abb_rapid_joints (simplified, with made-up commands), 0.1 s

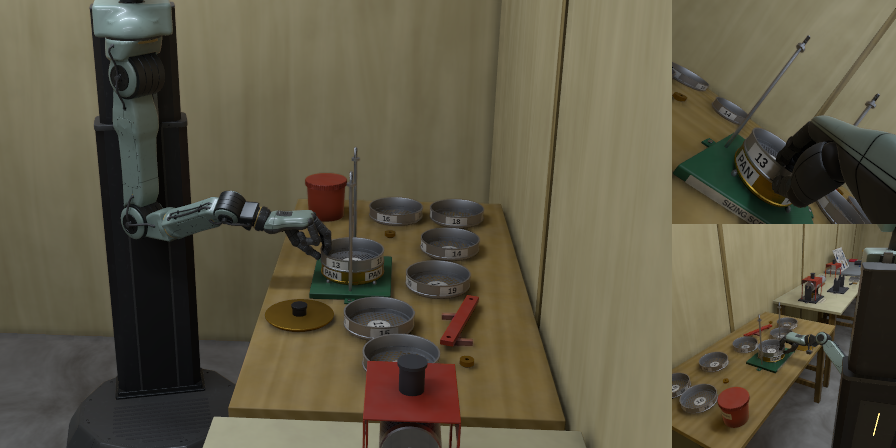R joints -43 -8 121 38 -53 -36, 350 438 78, 14 54 -83, 23 80 56, 4, tips 20 44 148, 31 67 150, 8 67 150, -13 51 67. Torso joints 588. Base. Camera 2535 28 985, -92 19 -35, 20 98 0
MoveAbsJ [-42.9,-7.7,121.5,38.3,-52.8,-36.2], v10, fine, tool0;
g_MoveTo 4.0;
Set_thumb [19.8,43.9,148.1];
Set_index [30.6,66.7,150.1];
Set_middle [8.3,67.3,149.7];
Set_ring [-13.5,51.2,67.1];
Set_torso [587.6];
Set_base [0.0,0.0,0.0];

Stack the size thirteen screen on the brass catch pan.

MoveAbsJ [-42.8,-7.8,121.4,38.6,-52.6,-36.5], v20, fine, tool0;
g_MoveTo 8.1;
Set_thumb [19.6,41.4,148.1];
Set_index [30.6,69.3,150.3];
Set_middle [8.6,69.9,150.0];
Set_ring [-13.5,51.3,67.0];
Set_base [0.2,0.0,0.0];
